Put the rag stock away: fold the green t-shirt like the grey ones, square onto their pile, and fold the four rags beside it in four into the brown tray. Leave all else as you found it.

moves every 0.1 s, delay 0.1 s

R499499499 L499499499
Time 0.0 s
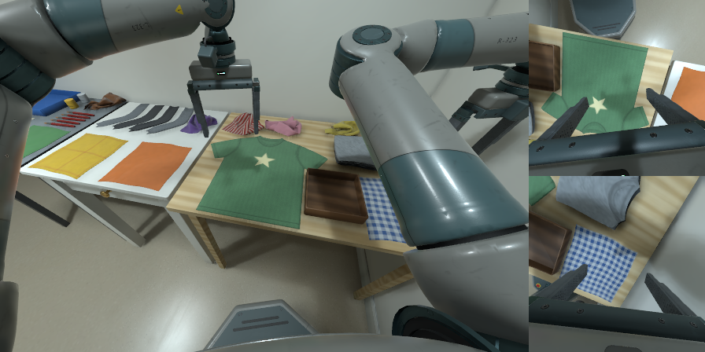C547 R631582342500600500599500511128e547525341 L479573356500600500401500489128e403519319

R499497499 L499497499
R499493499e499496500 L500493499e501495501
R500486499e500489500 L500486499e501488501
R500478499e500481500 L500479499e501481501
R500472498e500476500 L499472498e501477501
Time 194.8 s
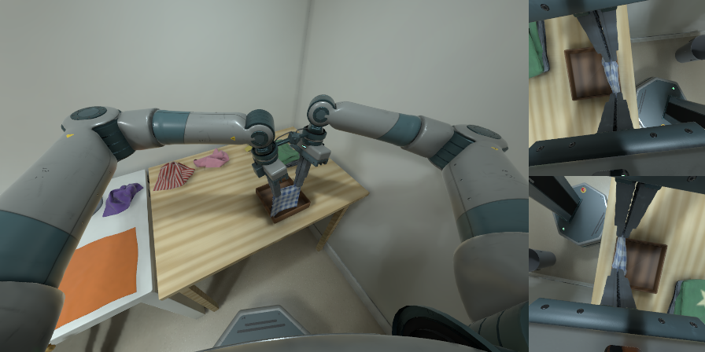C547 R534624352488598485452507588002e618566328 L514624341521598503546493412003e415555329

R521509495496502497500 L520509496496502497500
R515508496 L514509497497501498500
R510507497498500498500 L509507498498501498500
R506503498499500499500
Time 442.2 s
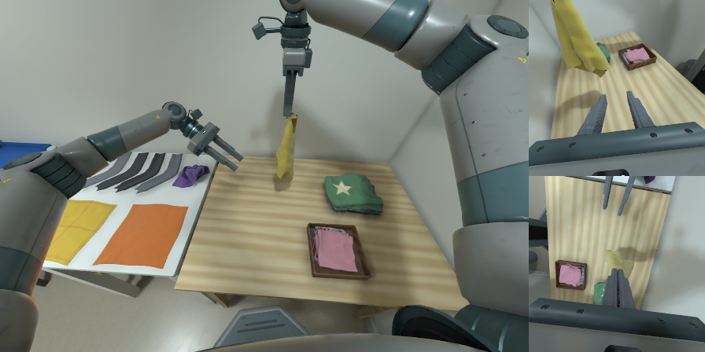C547 R520569377500600500507500600001e592522336 L479614371578557475470499404044e384573313

L526489530494504481500
L527490527494503482500
L528492520495502485500
L528494512496501488500
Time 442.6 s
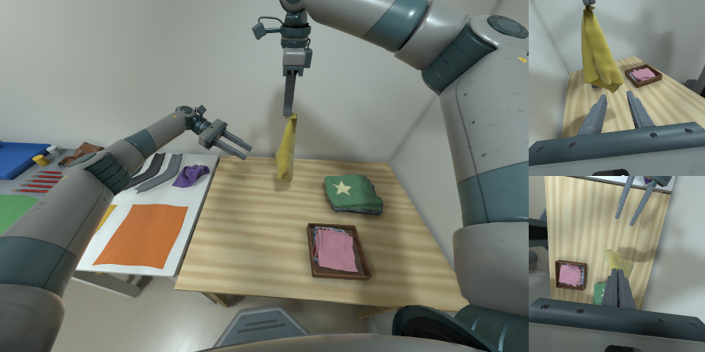C547 R520569377500600500507500600001e591522336 L488611382588536467465499406044e404580322

L528498503497501491500
L527501496498500494500
L524504492499500496500
L520505490
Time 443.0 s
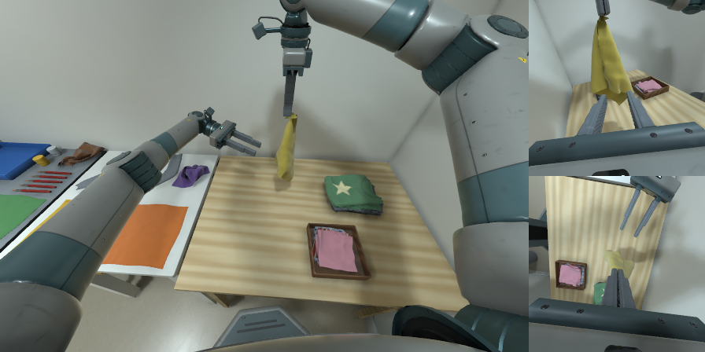C547 R520569377500600500507500600001e591522336 L497610385591523465464500407044e419583325

L515505491
L511504492
hold
hold
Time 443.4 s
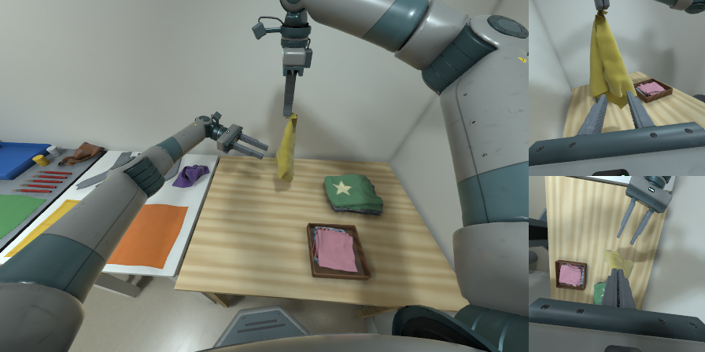C547 R520569377500600500507500600001e591522336 L503612383591521465464500407044e419586325

hold
hold
hold
hold
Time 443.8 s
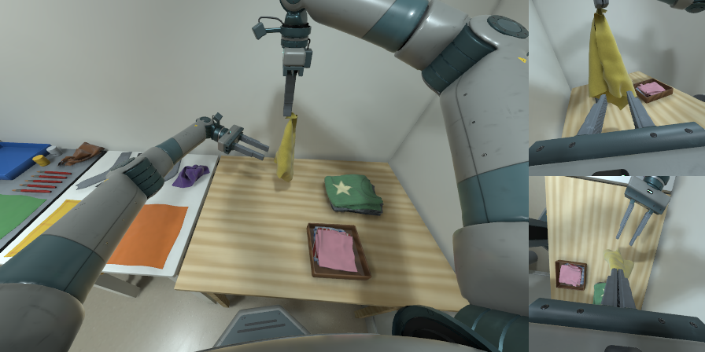C547 R520569377500600500507500600001e591522336 L504612382591521465464500407044e418586324

L500498497
hold
hold
hold
L500499498
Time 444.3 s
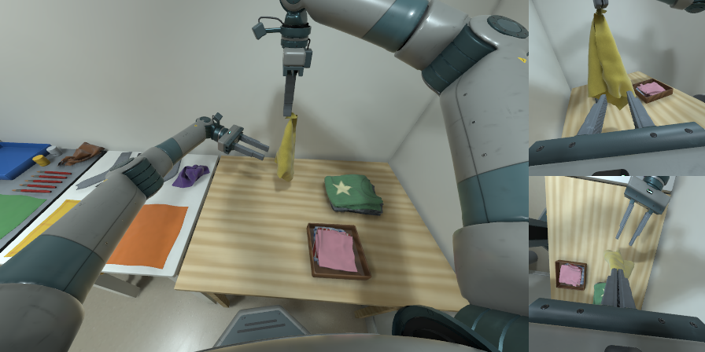C547 R520569377500600500507500600001e591522336 L504612382591521465464500407044e418586324

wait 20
L501499497
L502499497
L504500496
L505500496
L508501495
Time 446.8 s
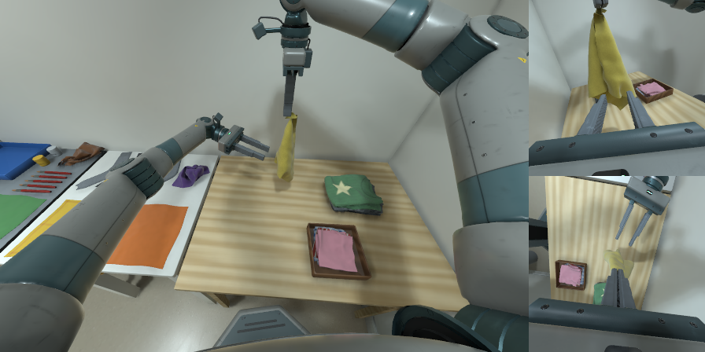C547 R520569377500600500507500600001e591522336 L504612382591521465464500407044e418587324

L509501494
L511502493
L512502493
L513502492
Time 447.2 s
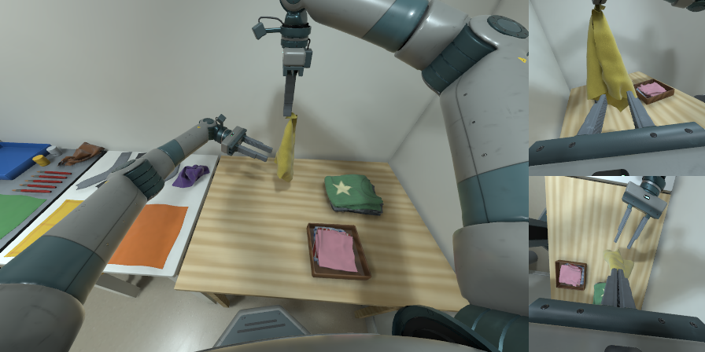C547 R520569377500600500507500600001e591522336 L507613381591521465464500407044e418588324

L513502492e505501501
L513503492
L512503493
L512502493
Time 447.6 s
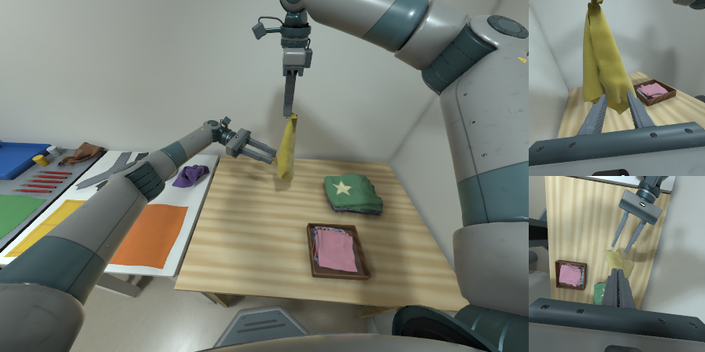C547 R520569377500600500507500600001e591522336 L512614378591521465464500407044e418589323

L511502494
L510501494
L508501495
L505501496
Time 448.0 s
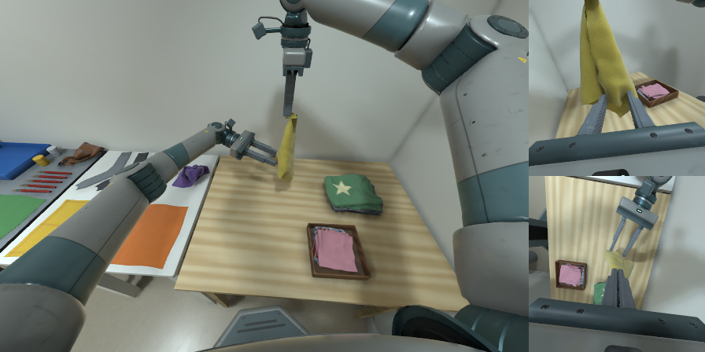C547 R520569377500600500507500600001e591522336 L516616377591521465464500407044e419590323

L503500497
hold
L501499498
hold
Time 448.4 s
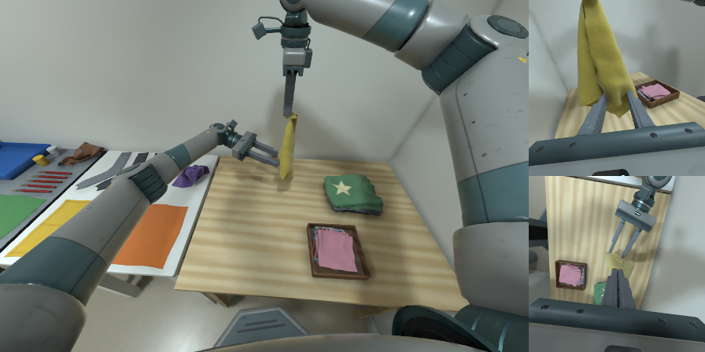C547 R520569377500600500507500600001e591522336 L518616376591521465464500407044e420591323

L500499498
hold
hold
L499499498500500500494
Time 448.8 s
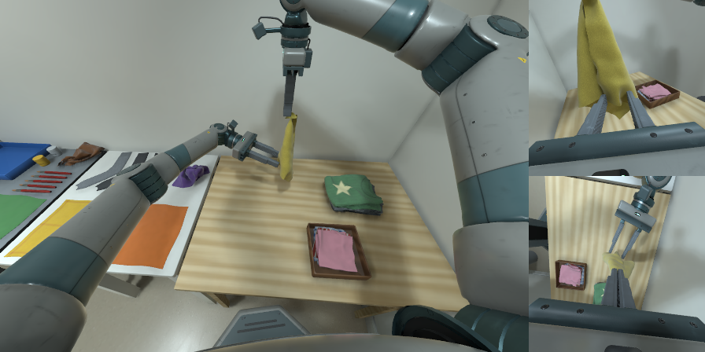C547 R520569377500600500507500600001e591522336 L518616376591521465464500407044e420591323

hold
L500499498500500500494
hold
L500498498500500500494
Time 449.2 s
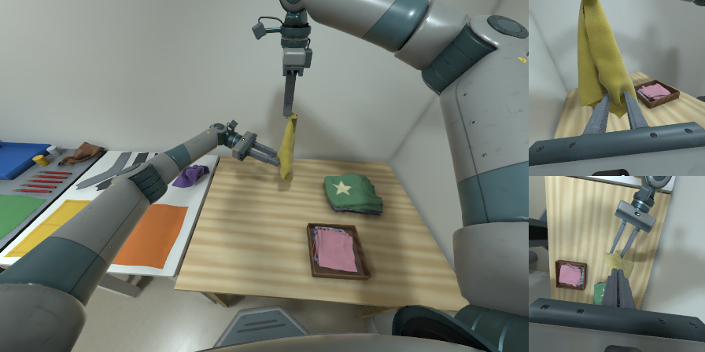C547 R520569377500600500507500600001e591522336 L518616376591521465464500407032e419591323

hold
L499498499500500500494
L499499499
L499499499500500500494
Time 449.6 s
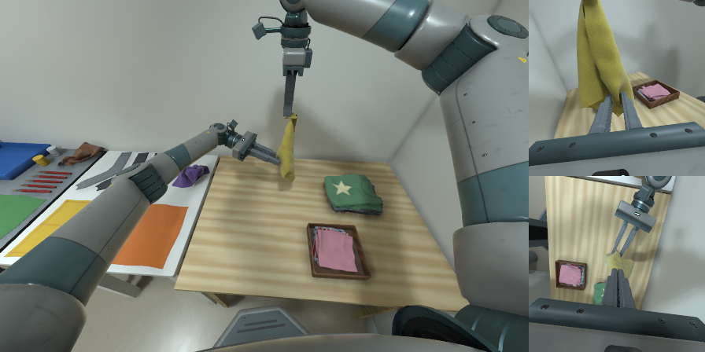C547 R520569377500600500507500600001e591522336 L518616376591521465464500407020e419591323

L500499498
L500499498500500500495
hold
L500499498500500500497
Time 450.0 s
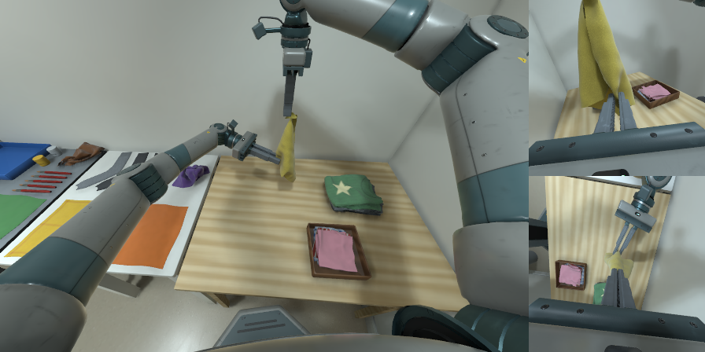C547 R520569377500600500507500600001e591522336 L518616376591521465464500407010e420591323

hold
L500499498500500500497
hold
hold
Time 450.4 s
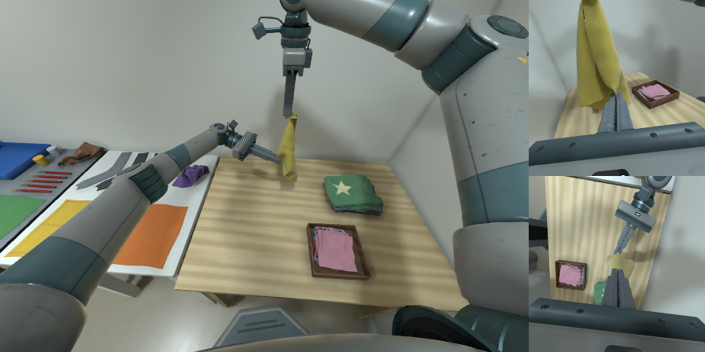C547 R520569377500600500507500600001e591522336 L518616376591521465464499407002e420591323

hold
hold
L499498499500500500504
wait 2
L500499498
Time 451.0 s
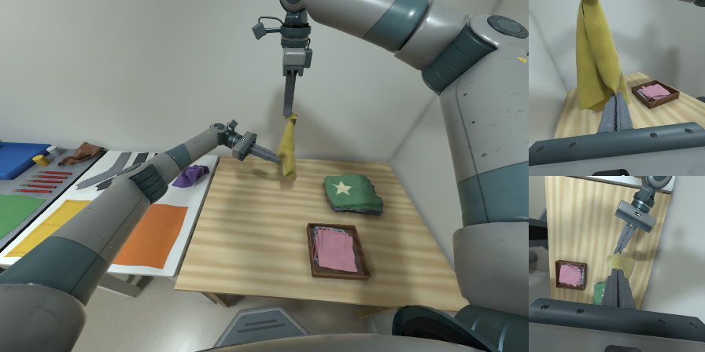C547 R520569377500600500507500600001e591522336 L518616376591521464464499407002e420591323

hold
hold
hold
hold
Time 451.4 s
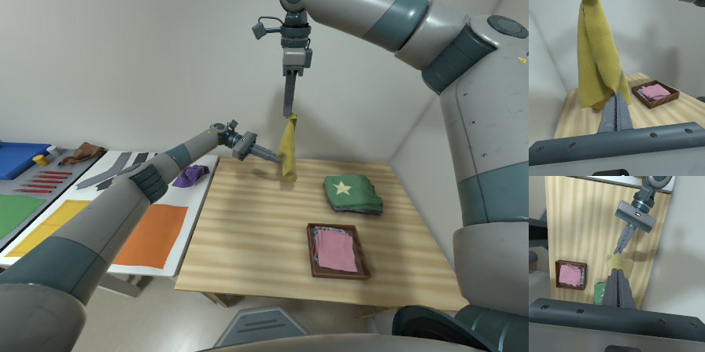C547 R520569377500600500507500600001e591522336 L518616376591521464464499407002e420591323

hold
hold
hold
hold
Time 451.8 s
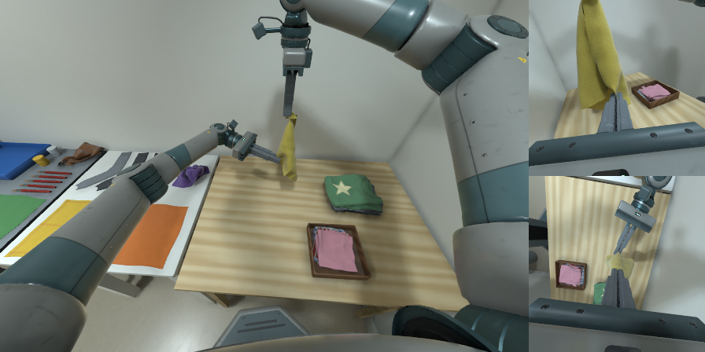C547 R520569377500600500507500600001e591522336 L518616376591521464464499407002e420591323

hold
hold
hold
R499499497 L496499498501499501500
R498500495 L493499497502499502500
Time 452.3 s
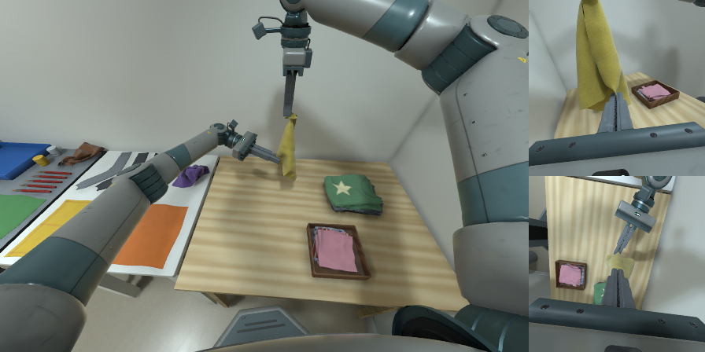C547 R520569377500600500507500600001e591522336 L518616376591521464464499407002e420591323

R497501492500499501500 L487498495503499504500
R495502489 L482498494503500506500
R494503486500498501500 L475498493504500509500
R492504484500498501500 L470499492505500511500
